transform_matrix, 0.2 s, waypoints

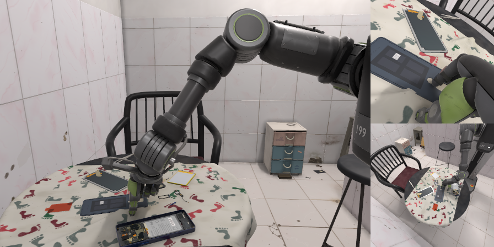R 571 -156 16, 23 8 -97, 20 -98 -3, 28, tips 15 22 114, 17 83 113, 6 50 71, -12 46 64, -26 44 58. Camera 399 429 383, 6 -96 -26, -100 -6 -1
matrix: 0.952 0.197 0.234 0.571 0.183 -0.980 0.080 -0.156 0.245 -0.033 -0.969 0.016; gripper: 0.028; thumb: 0.015 0.022 0.114; index: 0.017 0.083 0.113; middle: 0.006 0.050 0.071; ring: -0.012 0.046 0.064; little: -0.026 0.044 0.058

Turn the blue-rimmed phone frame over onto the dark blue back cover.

matrix: 0.943 0.248 0.220 0.574 0.233 -0.968 0.092 -0.156 0.236 -0.036 -0.971 0.022; gripper: 0.019; thumb: 0.016 0.027 0.114; index: 0.018 0.073 0.114; little: -0.026 0.045 0.058
